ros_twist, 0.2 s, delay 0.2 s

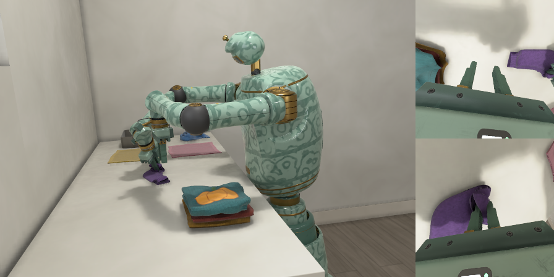R 526 -191 825, -26 -38 -89, -51 -72 46, 11. L 500 72 933, 0 0 -100, 17 -99 0, 35. Base. Camera 506 1371 1282, -13 -97 -22, -99 15 -6

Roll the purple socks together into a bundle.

right_twist: {linear: {x: -0.001, y: -0.002, z: 0.003}, angular: {x: 0.02, y: 0.00, z: -0.02}}
right_gripper: {position: 0.006}
left_twist: {linear: {x: 0.000, y: 0.000, z: 0.000}, angular: {x: 0.00, y: 0.00, z: 0.00}}
left_gripper: {position: 0.035}
cmd_vel: {linear: {x: 0.000, y: 0.000}, angular: {z: 0.00}}
